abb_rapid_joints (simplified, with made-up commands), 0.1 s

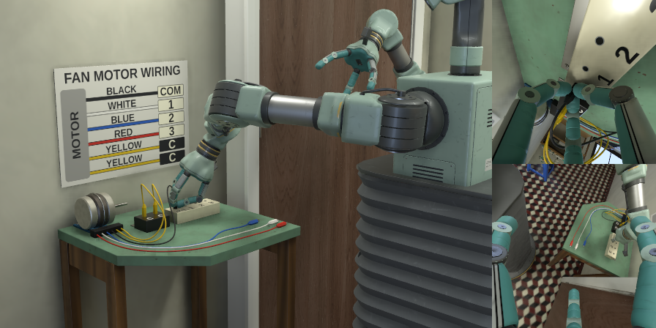R joints 78 36 -32 115 -99 109 -130, 389 -72 354, -6 77 -63, 100 4 -5, 142, tips 0 -82 147, 71 41 147, -71 41 147. L joints 95 21 -116 69 -135 88 -102, 680 253 48, 34 40 -85, -56 -65 -52, 4, tips 0 7 142, 9 -7 144, -9 -7 145. Torso joints 324. Base. Camera -655 1325 534, 69 -69 -22, -71 -71 0
T_ROB_R: MoveAbsJ [77.8,36.3,-32.4,115.1,-99.4,108.8,-130.5], v10, fine, tool0;
T_ROB_R: g_MoveTo 142.1;
T_ROB_R: Set_thumb [0.0,-81.8,146.7];
T_ROB_R: Set_index [70.7,40.8,146.7];
T_ROB_R: Set_middle [-70.7,40.8,146.7];
T_ROB_L: MoveAbsJ [94.6,21.2,-116.0,68.9,-135.2,88.3,-101.6], v10, fine, tool0;
T_ROB_L: g_MoveTo 4.1;
T_ROB_L: Set_thumb [0.0,7.5,141.8];
T_ROB_L: Set_index [8.7,-7.1,144.2];
T_ROB_L: Set_middle [-9.1,-6.9,144.6];
Set_torso [323.9];
Set_base [0.0,0.0,0.0];

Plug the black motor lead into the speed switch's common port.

T_ROB_R: MoveAbsJ [77.9,36.2,-32.5,114.8,-99.5,108.8,-130.6], v20, fine, tool0;
T_ROB_L: MoveAbsJ [94.6,21.2,-116.1,68.6,-134.6,88.5,-102.4], v50, fine, tool0;
T_ROB_L: g_MoveTo 26.0;
T_ROB_L: Set_thumb [0.0,-12.1,128.0];
T_ROB_L: Set_index [-22.2,12.4,116.1];
T_ROB_L: Set_middle [22.9,12.6,115.5];
Set_base [0.2,0.1,0.0];
